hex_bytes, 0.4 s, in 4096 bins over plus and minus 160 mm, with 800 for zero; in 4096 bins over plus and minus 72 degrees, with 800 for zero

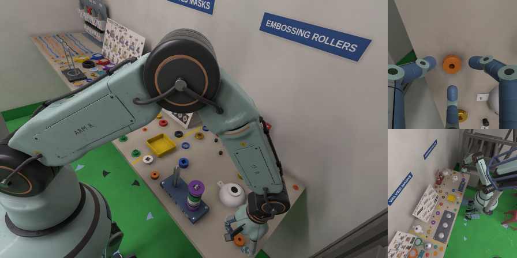R 225 633 242, 0 100 -1, -6 1 100, 54, tips 0 -35 147, 31 18 147, -30 17 147. Base. Camera 678, 7 65 76, 99 -11 0

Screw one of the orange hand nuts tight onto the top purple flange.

7DB8158FD7F97F38009D6800800800800800800800800800800800800
